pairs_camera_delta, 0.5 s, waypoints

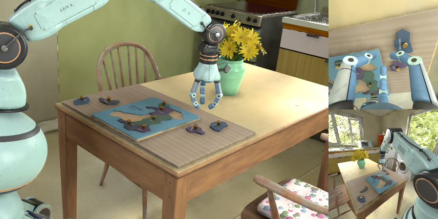R 137 -21 1479, -7 92 38, 6 38 -92, 36, tips 0 -27 147, 22 13 146, -22 13 147. Base. Camera 598, 6 -93 -37

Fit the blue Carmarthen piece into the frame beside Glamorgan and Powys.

position x=+54 y=+38 z=-29 rotation rx=-0.1 ry=-1.7 rz=-1.0 grip=+1 index index_x=+0 index_y=+0 index_z=-1 middle middle_x=+0 middle_y=+0 middle_z=+0 | base forward=+0 left=+0 turn_left=+0.0
